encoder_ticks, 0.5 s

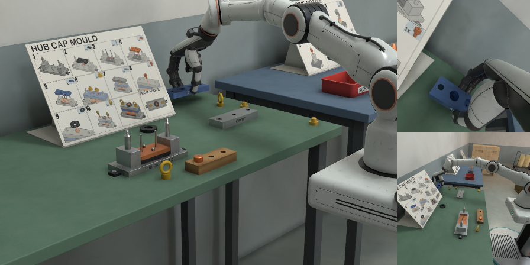R joints 17 66 32 -3 54 -33, 917 -208 54, 0 1 -100, 100 -7 0, 52, tips 22 30 177, 34 103 178, 9 103 178, -14 59 80, -31 59 73. Torso joints 489. Base. Camera -550 1365 608, 63 -71 -32, -75 -67 -1
2243,2803,2409,2017,2659,1678,52,22,30,177,34,103,178,9,103,178,-14,59,80,-31,59,73,489,0,0,2048

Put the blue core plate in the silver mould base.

2242,2796,2408,2013,2667,1678,37,24,56,170,33,89,176,8,89,174,-15,62,79,-30,59,73,490,0,0,2048
